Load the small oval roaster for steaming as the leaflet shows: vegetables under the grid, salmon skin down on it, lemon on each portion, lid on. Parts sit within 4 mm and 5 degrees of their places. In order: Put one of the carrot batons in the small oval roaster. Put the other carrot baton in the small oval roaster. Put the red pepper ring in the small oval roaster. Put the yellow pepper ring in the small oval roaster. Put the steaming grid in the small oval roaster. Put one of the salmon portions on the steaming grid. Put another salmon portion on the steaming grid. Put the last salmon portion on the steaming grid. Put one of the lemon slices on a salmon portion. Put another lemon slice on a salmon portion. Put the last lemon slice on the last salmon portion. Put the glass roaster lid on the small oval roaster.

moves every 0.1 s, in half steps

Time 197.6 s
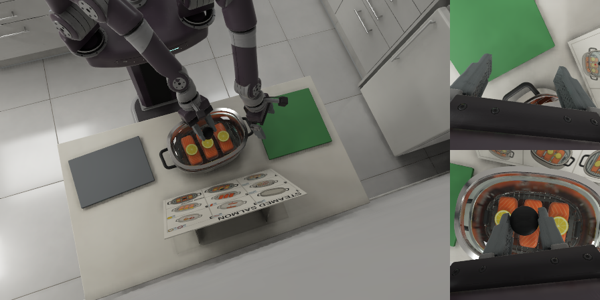C571 R503747346538583459425501433039e437651397 L556749357541590485466500406094e515640400

R496546506
R496532504500500500500 L496498502
R497520504
R497510504
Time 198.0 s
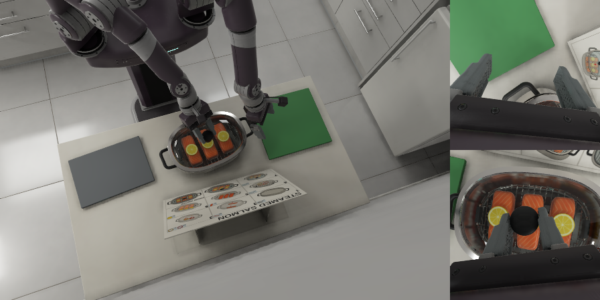C571 R503755347538583459426501433039e438658396 L555749357541590485466500406094e515640400

R496502502
R498500501500500500522
hold
hold
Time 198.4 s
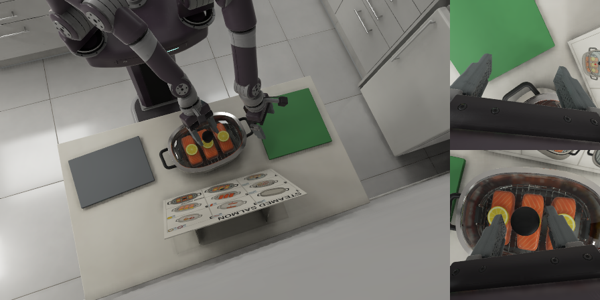C571 R504755347538583459426501433061e438659396 L555749357541590485466500406094e515640400

hold
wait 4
R496498502
R494500501
hold
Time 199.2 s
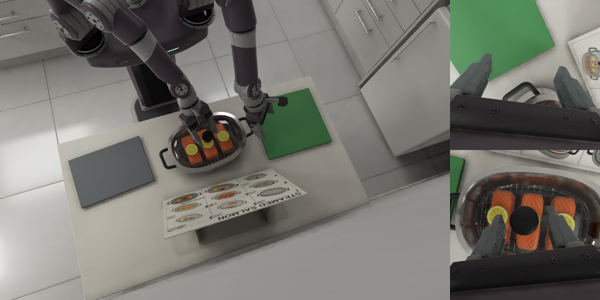C571 R503755347538583459426501433061e438659396 L555749357541590485466500406094e515640400

R498498501
hold
R499496503
R496482502
R496462502
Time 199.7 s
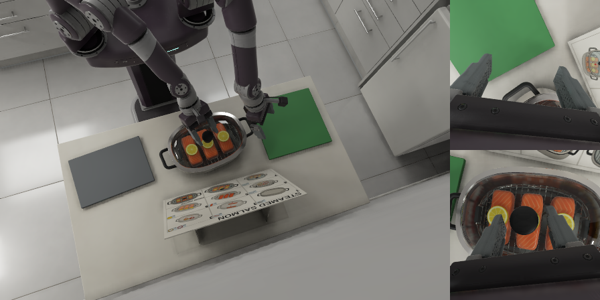C571 R503754347538583459425501433061e438658396 L555749357541590485466500406094e515640400

R495434503
R488414504
R471406505
R454410510500500500533
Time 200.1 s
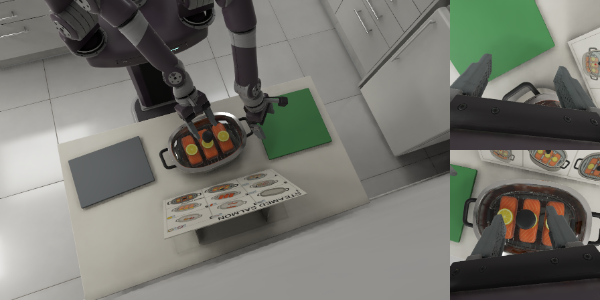C571 R500737347538583459426501433061e433642398 L555749357540590485466500406094e515640400

R433422514
R419436516 L496498502500500500500
R420450518
R429462515
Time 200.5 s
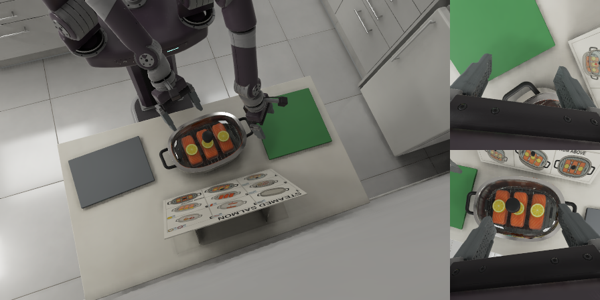C571 R485722351539582459426502433094e420628405 L555749357540590485466500406094e515640400

R447474511
R466484508 L500498500
R485492505
R495496503
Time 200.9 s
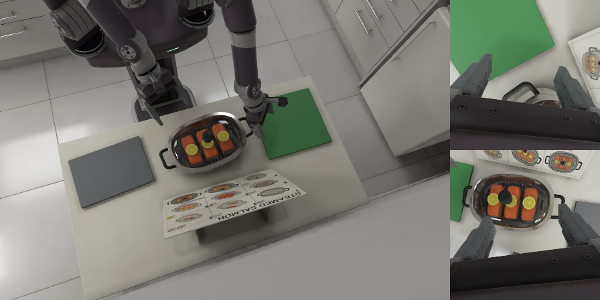C571 R477718352539583459426501433094e414623408 L555749357540590485466500406094e516640400

hold
hold
hold
hold
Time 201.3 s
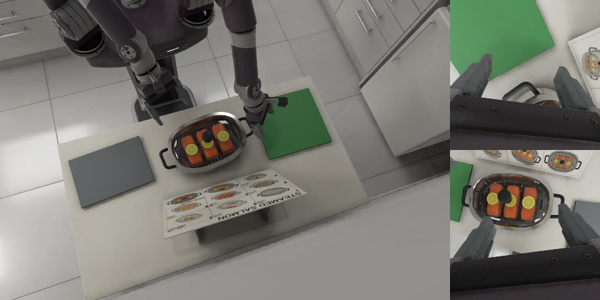C571 R477718352538583459426501433094e414623408 L555749357540590485466500406094e515640400

hold
hold
hold
hold
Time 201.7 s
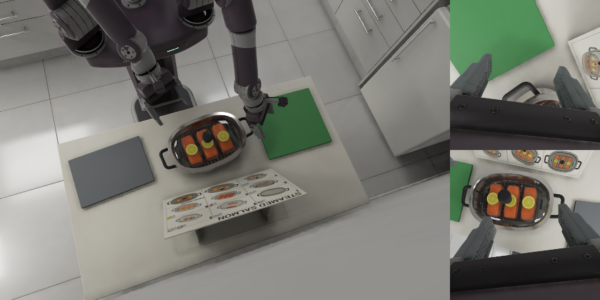C571 R477718352538583459426501433094e414623408 L555749357540590485466500406094e515640400

done
